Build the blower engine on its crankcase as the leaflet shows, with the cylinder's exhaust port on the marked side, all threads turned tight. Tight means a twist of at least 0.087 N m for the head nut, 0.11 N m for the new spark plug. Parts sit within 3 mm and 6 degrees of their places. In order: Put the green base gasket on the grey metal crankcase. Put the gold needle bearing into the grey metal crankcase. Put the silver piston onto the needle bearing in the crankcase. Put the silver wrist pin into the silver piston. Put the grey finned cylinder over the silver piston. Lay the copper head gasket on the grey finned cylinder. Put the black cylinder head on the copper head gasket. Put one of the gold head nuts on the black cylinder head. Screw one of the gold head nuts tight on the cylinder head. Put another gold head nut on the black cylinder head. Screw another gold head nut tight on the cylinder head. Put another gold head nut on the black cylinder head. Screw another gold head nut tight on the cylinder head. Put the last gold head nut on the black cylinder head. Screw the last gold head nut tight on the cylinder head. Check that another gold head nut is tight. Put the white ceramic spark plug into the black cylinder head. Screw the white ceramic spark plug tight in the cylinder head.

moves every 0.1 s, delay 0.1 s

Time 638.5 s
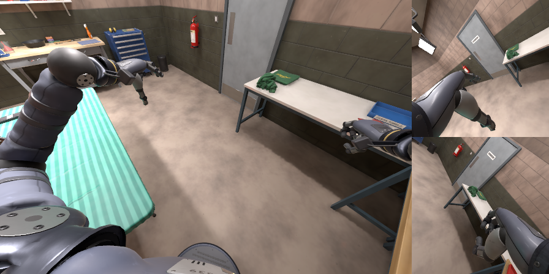C546 R619591330517594530515468593011t517528606i518566608m507543574r490540566l478539560e638564218 L453560365517589543469547417096t515513623i524394624m506394626r490460566l478461560e382579293

L501501502 B448500499
B457500499
B468500500
R501502503 B483500500
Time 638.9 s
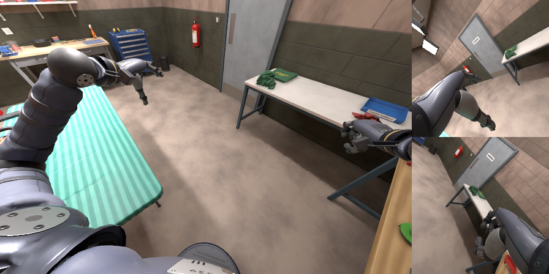C546 R619590330517594530515467593011t517528606i518566608m507543574r490540566l478539560e639564220 L453559365517588544469547417096t515513623i524394624m506394626r490460566l478461560e382579295

B495500498
B501500492
B501500482
B500500472
